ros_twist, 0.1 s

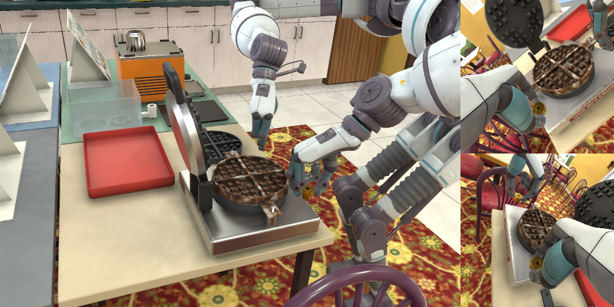R 539 178 125, -1 0 -100, 37 93 -1, 13, tips 20 33 153, 23 77 155, 9 55 79. L 475 418 126, 1 0 -100, -100 -5 -1, 12, tips 22 -35 153, 23 -80 154, 9 -56 78. Camera 750 1134 640, -11 -86 -50, -99 10 4

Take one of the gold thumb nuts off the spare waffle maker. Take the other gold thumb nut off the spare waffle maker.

right_twist: {linear: {x: -0.001, y: -0.004, z: -0.062}, angular: {x: 0.01, y: 0.01, z: -0.72}}
right_gripper: {position: 0.000}
right_thumb: {thumb_x: 0.000, thumb_y: 0.000, thumb_z: 0.000}
right_index: {index_x: 0.000, index_y: 0.000, index_z: 0.000}
right_middle: {middle_x: 0.000, middle_y: 0.000, middle_z: 0.000}
left_twist: {linear: {x: -0.006, y: 0.008, z: -0.067}, angular: {x: 0.08, y: -0.01, z: -0.58}}
left_gripper: {position: 0.000}
left_thumb: {thumb_x: 0.000, thumb_y: 0.000, thumb_z: 0.000}
left_index: {index_x: 0.000, index_y: 0.000, index_z: 0.000}
left_middle: {middle_x: 0.000, middle_y: 0.000, middle_z: 0.000}
